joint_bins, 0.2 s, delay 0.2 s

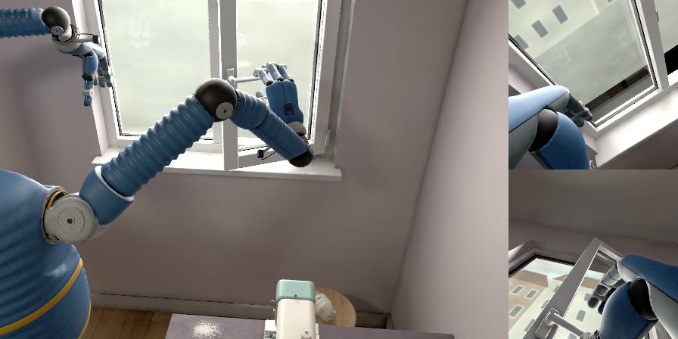R joints 153 43 -39 86 -66 104 44, 653 -703 1422, 90 44 0, 0 0 100, 50, tips 27 37 198, 37 113 200, 7 113 200, -22 114 194. L joints 142 5 72 80 108 76 -109, 644 -112 1380, 0 0 -100, -100 0 0, 154, tips 26 17 196, 37 -167 199, 7 -168 200, -22 -169 194. Torso joints 295. Camera -833 -796 1975, 85 6 -52, 8 -100 1

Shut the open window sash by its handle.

123 126 136 126 131 124 126 67 128 130 128 128 126 128 128 126 128 128 126 128 128 128 128 128 128 128 128 255 128 128 128 128 128 128 128 128 128 128 128 128 128
